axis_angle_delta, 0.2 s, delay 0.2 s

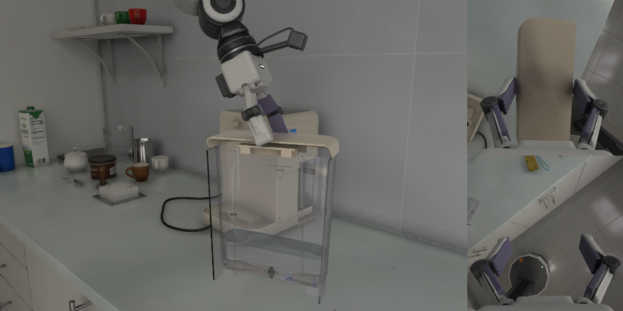R 592 -234 544, 51 25 -82, 29 -95 -11, 96. L 625 401 285, 40 -24 -88, -30 -95 12, 82. Camera 631 -225 403, -11 97 -23, 99 11 -1

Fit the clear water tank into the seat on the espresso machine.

right position: 0.0 0.0 0.0; rotation: 0.73 -0.68 0.06 0.1
left position: -0.3 -0.2 0.4; gripper: 7.3
